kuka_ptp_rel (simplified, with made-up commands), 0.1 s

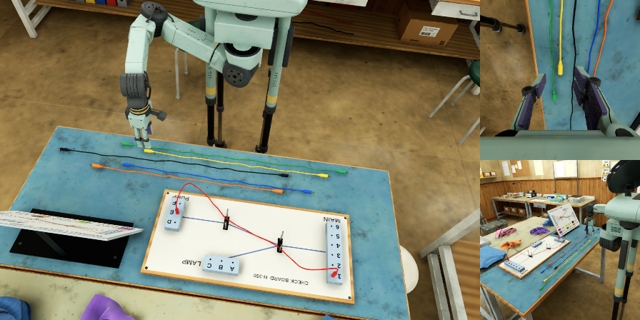R joints 106 107 -80 118 -71 91 -77, 522 -292 891, 0 -1 -100, 100 0 0, 50. Torso joints 589. Base. Camera 1247 90 1860, -58 -3 -82, -14 99 5

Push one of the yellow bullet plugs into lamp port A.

PTP_REL {A1 -0.78, A2 -0.93, A3 -1.50, A4 0.91, A5 -0.84, A6 -1.07, A7 1.25}
GRIP(19.3)
